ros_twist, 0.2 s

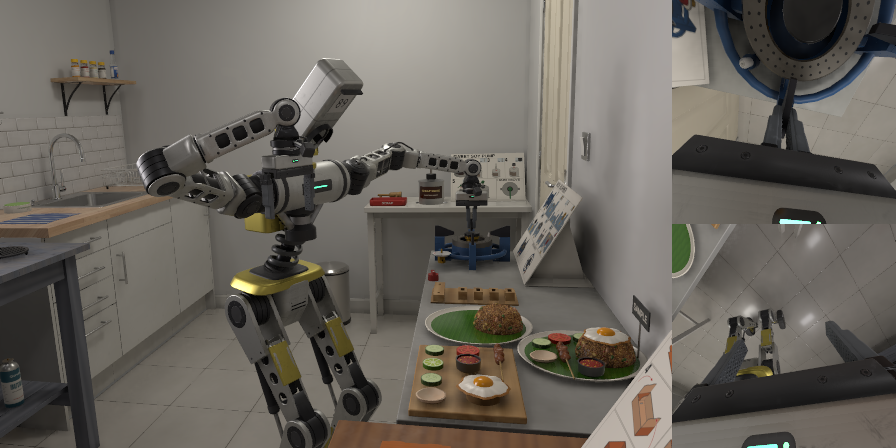R 300 -290 325, 0 0 -100, 0 -100 0, 110. L 203 707 105, 1 -1 -100, -87 -49 0, 7. Base. Camera 1213 -1162 534, -65 73 -19, 75 66 -4

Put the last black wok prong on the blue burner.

right_twist: {linear: {x: 0.000, y: 0.000, z: 0.000}, angular: {x: 0.00, y: 0.00, z: 0.00}}
right_gripper: {position: 0.110}
left_twist: {linear: {x: 0.000, y: 0.000, z: 0.000}, angular: {x: 0.00, y: 0.00, z: 0.00}}
left_gripper: {position: 0.028}
cmd_vel: {linear: {x: 0.000, y: 0.000}, angular: {z: 0.00}}
